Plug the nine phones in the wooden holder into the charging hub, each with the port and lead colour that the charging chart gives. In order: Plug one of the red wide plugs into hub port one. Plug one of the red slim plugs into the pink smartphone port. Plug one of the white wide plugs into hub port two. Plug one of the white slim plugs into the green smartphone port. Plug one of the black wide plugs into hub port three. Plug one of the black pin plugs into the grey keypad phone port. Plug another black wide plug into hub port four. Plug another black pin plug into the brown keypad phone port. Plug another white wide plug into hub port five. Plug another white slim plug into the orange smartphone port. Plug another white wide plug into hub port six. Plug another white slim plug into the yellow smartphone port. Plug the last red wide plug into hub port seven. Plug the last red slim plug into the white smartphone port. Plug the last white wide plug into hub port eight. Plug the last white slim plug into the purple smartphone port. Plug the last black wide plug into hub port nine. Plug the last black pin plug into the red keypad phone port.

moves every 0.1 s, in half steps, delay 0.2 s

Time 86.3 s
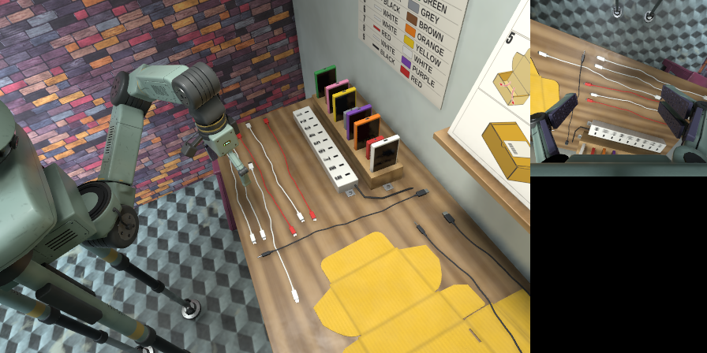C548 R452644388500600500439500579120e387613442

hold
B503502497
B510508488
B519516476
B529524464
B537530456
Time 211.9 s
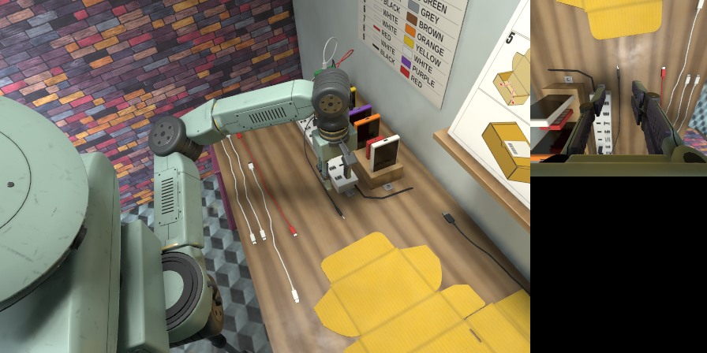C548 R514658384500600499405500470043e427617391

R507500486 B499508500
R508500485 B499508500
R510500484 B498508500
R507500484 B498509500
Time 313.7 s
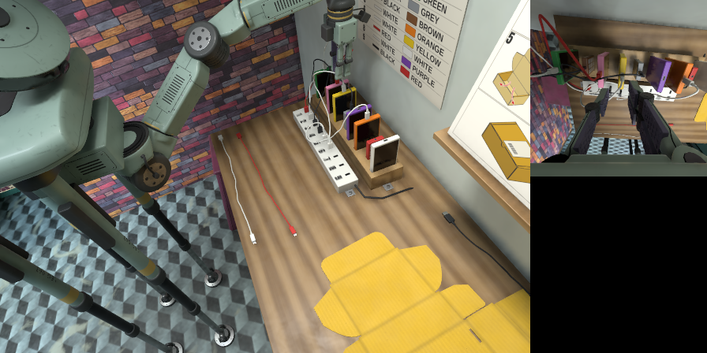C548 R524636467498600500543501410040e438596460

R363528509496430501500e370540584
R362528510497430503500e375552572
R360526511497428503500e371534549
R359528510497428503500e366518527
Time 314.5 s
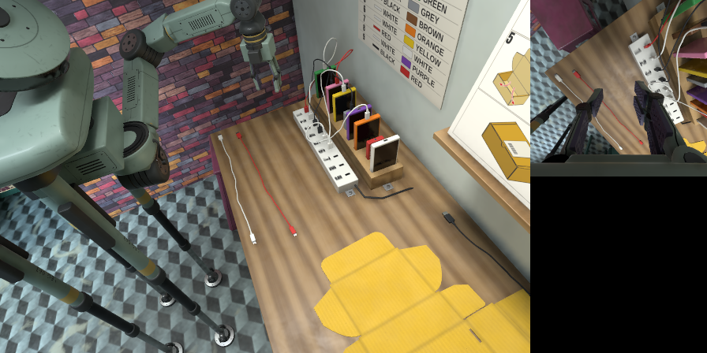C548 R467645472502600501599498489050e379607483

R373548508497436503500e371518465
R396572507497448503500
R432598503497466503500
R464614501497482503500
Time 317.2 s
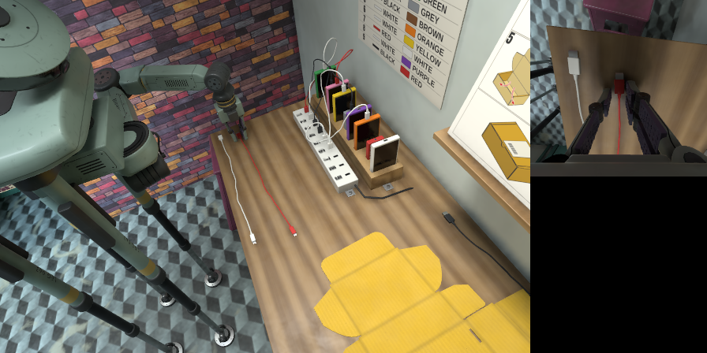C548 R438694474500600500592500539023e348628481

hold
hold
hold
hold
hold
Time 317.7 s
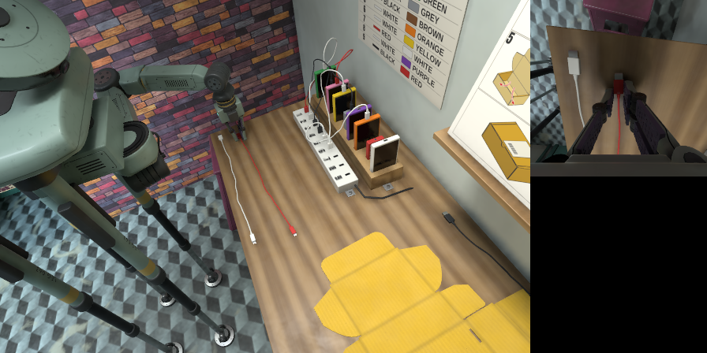C548 R438694474500600500592500539015e348629481

R500474500
R500442500
R500406500
R506384495500504500500
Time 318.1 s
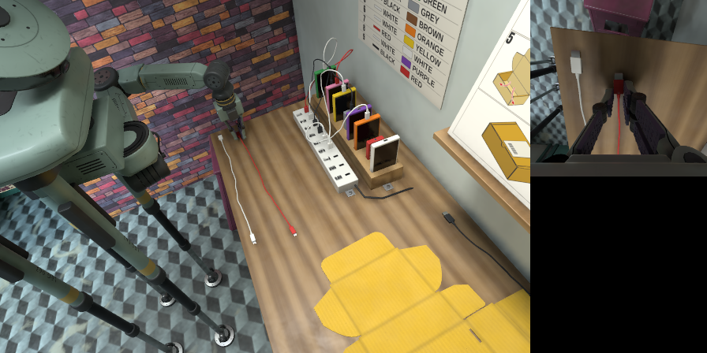C548 R438688474500600501592499539015e347626480

R528386474498518501500e534452503
R553408448498536501500e567462520
R576446422498554501500e595474532
R590480408500566500500e618484537
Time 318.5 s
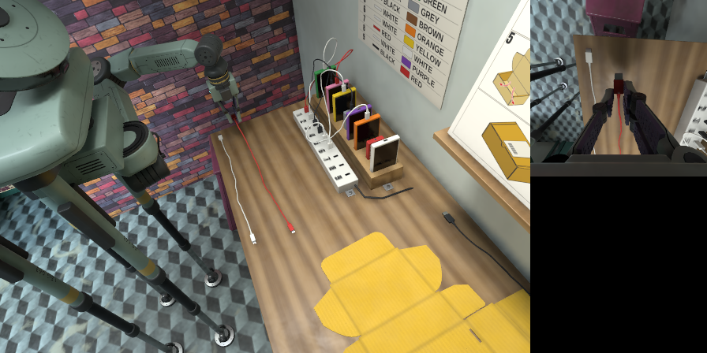C548 R443666469500600500596500527015e354616480

R596498400500570500500e633492534
R596500400500570500500e640496526
R595500401499570498500
R597502402499572498500
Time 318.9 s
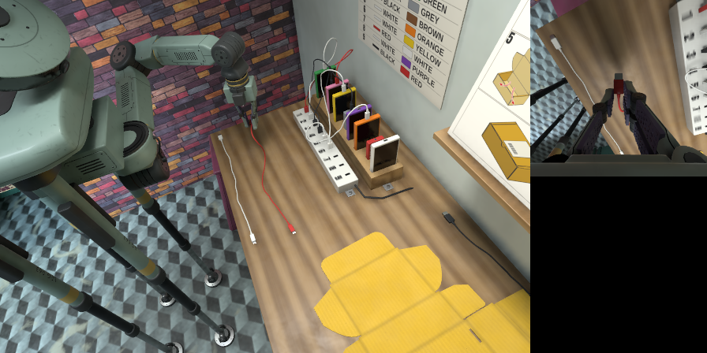C548 R461663449499600501598501479015e381613486

R597502402499570498500
R596502400499570498500
R598500399499570498500
R596504400499570498500
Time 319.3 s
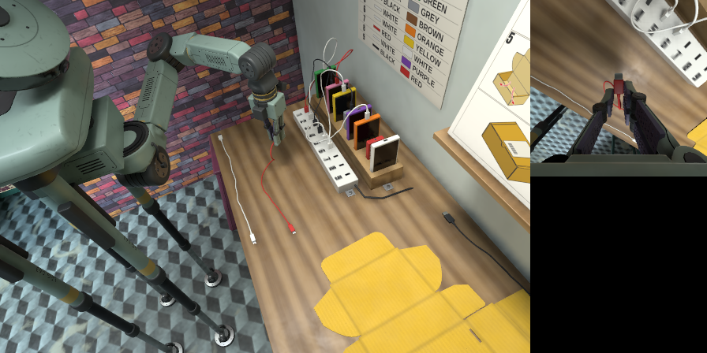C548 R481663428499600500575501434015e411613483

R590522408499566498500
R577548421500556497500e603536454
R549578450500536497500e566548476
R525600476499518498500e535554494
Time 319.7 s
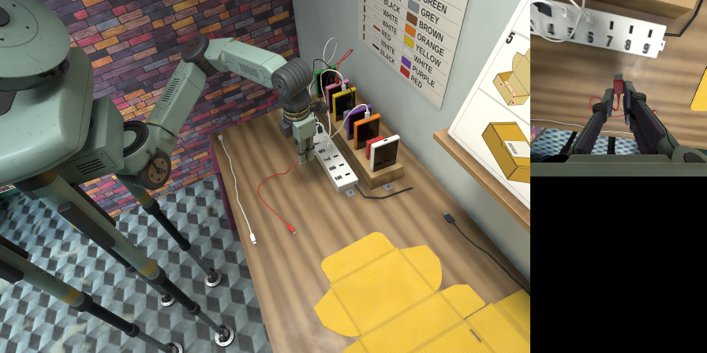C548 R499668409499600501538501408015e437616473

R508592494499506498500e512550508
R502568499e504532507
R500536500e501516504
hold
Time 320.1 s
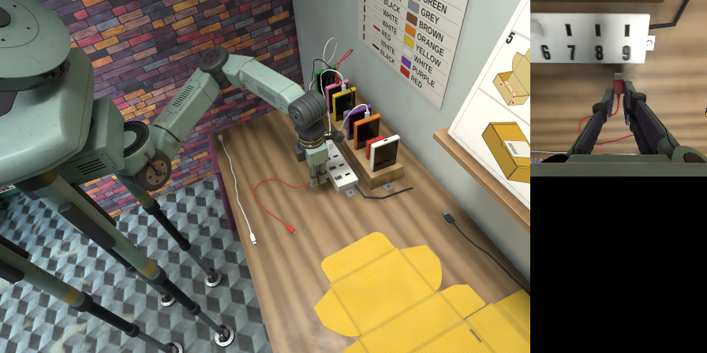C548 R502685405500600500530500405015e442626472

hold
hold
R508504504
R516508507
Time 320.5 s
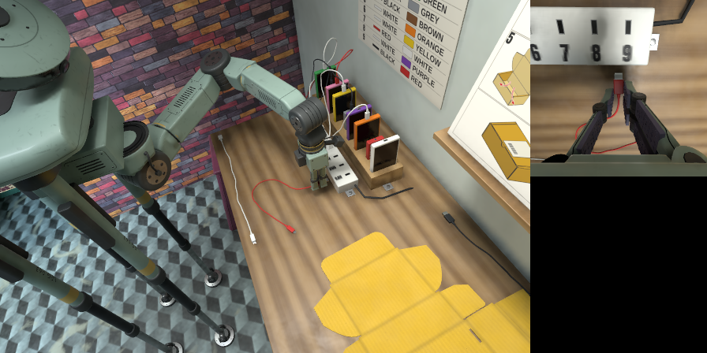C548 R502687405500600500530500405015e442626472

R518506506
R514498504499500498500
R511490504
R511482504
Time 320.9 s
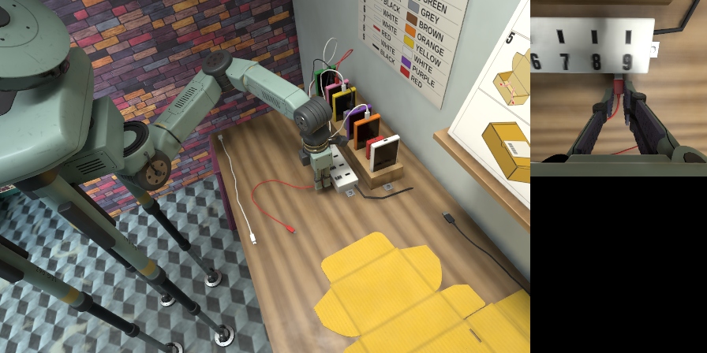C548 R505688406500600500530500405015e443627472

R515478505
R518480506
R521484509
R521488509
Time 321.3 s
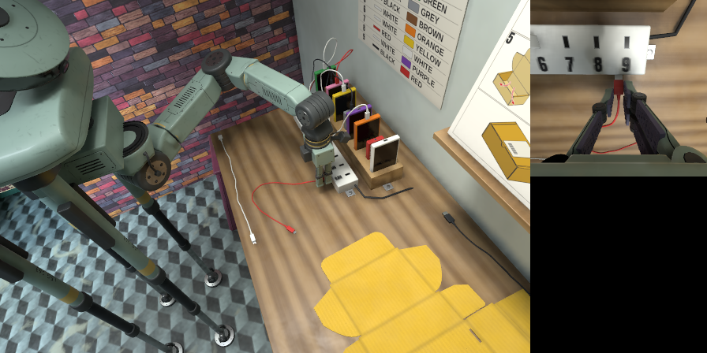C548 R507684407499600499530500405016e444626471

R522490507
R521492506
R514496504
R504496502500500500490
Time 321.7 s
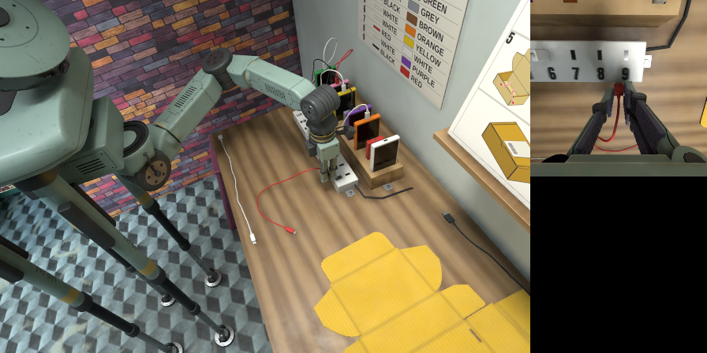C548 R511682408500600500530500405016e445625470

R496482498
R487462498500502500500
R484440500500514500500
R490430506500530500500
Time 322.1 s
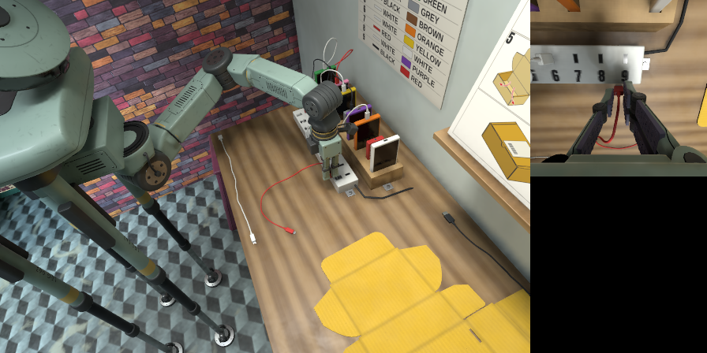C548 R510678408500600500530500405015e444623470

R503452516500556503500
R518480527501578504500
R526496533501592504500
R526498533501594502500e507508496
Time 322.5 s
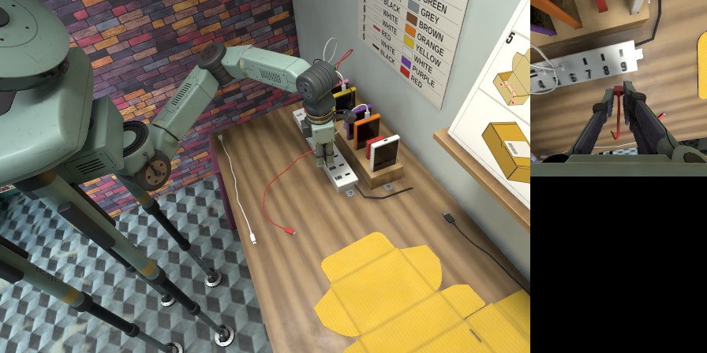C548 R510668411499600500493500400014e444621469

R526496533501592502500e503492495
R526494533501592502500
R526496533501592502500
R523502533503588500500
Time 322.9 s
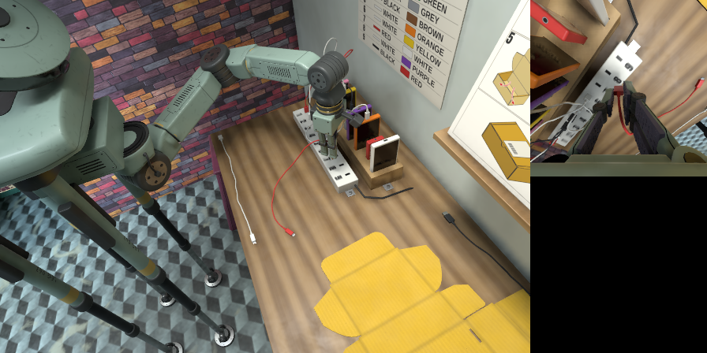C548 R516667418498600502432500426014e445621468

R515518540503570500500e491496505
R502538543503542500500e479496515
R492546541502518499500e476504521
R490542532e478514521
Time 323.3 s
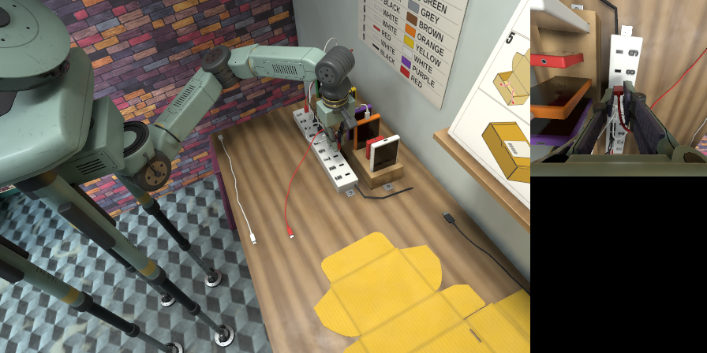C548 R519671426498600504406500467014e444622470

R494524518500502500500e489512512
hold
R500500500
hold
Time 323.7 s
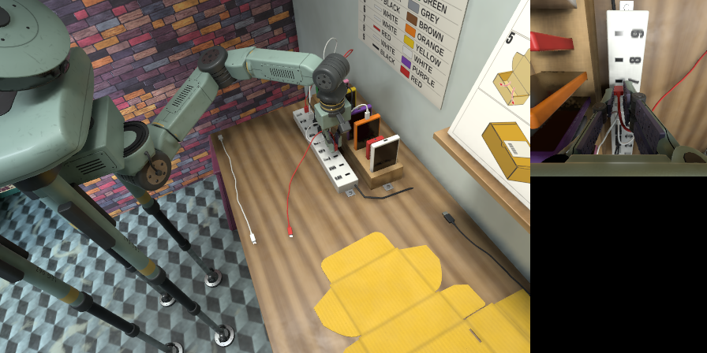C548 R518676430499600504405500470014e441624473

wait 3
R499502498
R500506497497500500500
R500510497496500498500
R502512499494500500500
R502512499496500498500
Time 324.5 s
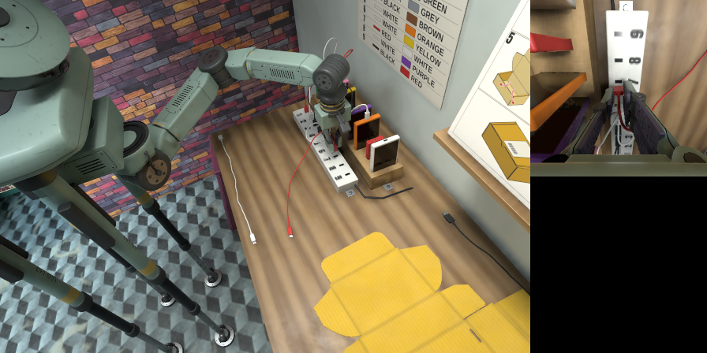C548 R518677430499600503405500470014e441625473

R500510500
R500510500
R500512500
R500512500
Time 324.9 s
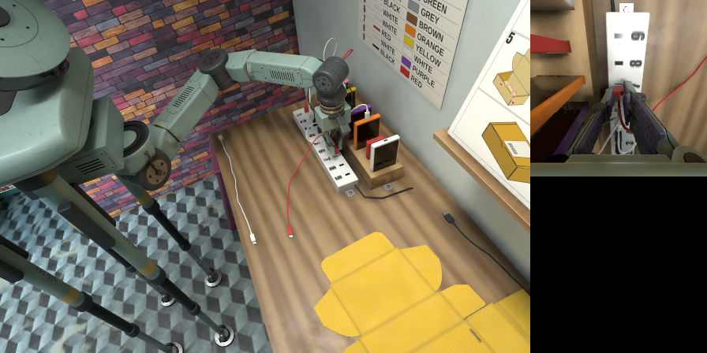C548 R518679430500600501405500470014e440627474

R500514500
R500518500
R500522500
R500520500
